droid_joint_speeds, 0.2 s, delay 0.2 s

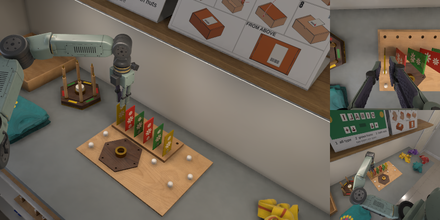R joints -42 111 86 92 69 93 -50, 749 -59 147, 0 0 -100, -3 -100 0, 20. Torso joints 610. Base. Camera -28 -775 1025, 63 41 -66, 61 -79 9

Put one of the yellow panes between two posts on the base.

[-0.01, -0.15, 0.17, 0.13, 0.16, -0.19, -0.06, 0.83, 0.001, 0.000, 0.000, 0.00]
